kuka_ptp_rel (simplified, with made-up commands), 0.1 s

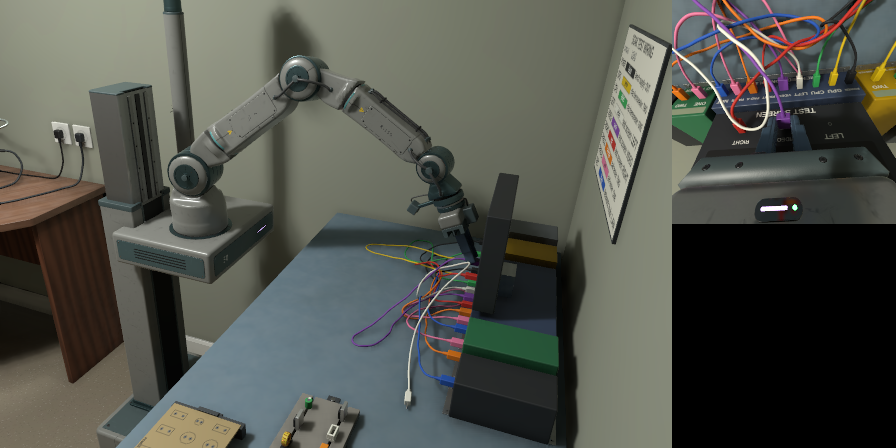R joints -10 44 -13 79 11 30 -4, 768 14 151, 47 -3 -88, 3 100 -2, 19. Torso joints 521. Base. Camera 838 -1073 710, -31 85 -43, 93 36 3

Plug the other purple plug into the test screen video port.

PTP_REL {A1 0.04, A2 0.35, A3 -0.02, A4 -0.73, A5 -0.01, A6 0.36, A7 0.08}
GRIP(0.0)
